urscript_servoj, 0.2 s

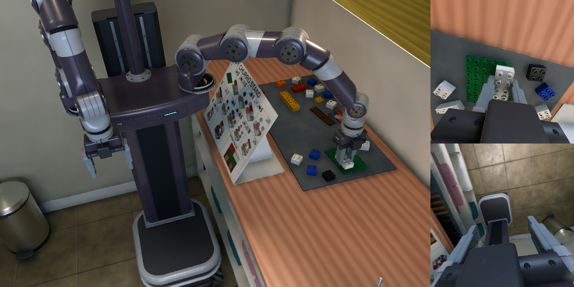R joints -11 6 19 128 0 27 11, 323 -134 224, 0 0 -100, 0 -100 0, 94. L joints 55 69 4 62 0 44 -52, 363 618 57, 0 0 -100, 4 -100 0, 30. Torso joints 823. Base. Camera 1152 -14 975, -73 17 -66, 27 96 -6
servoj([-0.1987, 0.1006, 0.3369, 2.2392, 0.0010, 0.4653, 0.1977]) # right
rq_move(0) # right
servoj([0.9544, 1.2100, 0.0771, 1.0905, -0.0079, 0.7619, -0.9082]) # left
rq_move(173) # left
set_torso([0.823])
set_base([0.000, 0.000, 0.0000])

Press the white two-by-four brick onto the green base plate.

servoj([-0.1984, 0.1000, 0.3371, 2.2401, 0.0010, 0.4649, 0.1975]) # right
servoj([0.9538, 1.2300, 0.0767, 1.0734, -0.0038, 0.7570, -0.9225]) # left
rq_move(255) # left
set_base([0.000, 0.000, -0.0001])
